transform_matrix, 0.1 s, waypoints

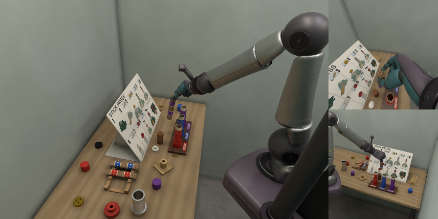R 545 132 300, 43 45 -78, 72 -69 0, 12, tips 15 27 124, 15 65 125, 6 44 66, -10 42 59, -22 41 53. Base. Camera -173 602 834, 70 -41 -58, -48 -88 4
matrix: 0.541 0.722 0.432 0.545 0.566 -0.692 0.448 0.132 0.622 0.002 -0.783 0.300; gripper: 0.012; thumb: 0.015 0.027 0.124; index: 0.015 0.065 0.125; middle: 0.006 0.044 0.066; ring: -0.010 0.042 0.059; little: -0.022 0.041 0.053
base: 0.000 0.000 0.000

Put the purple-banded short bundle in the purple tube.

matrix: 0.543 0.733 0.410 0.568 0.589 -0.680 0.437 0.072 0.599 0.004 -0.801 0.309; gripper: 0.000; thumb: 0.015 0.034 0.123; index: 0.016 0.061 0.124; ring: -0.011 0.042 0.059; little: -0.021 0.040 0.054
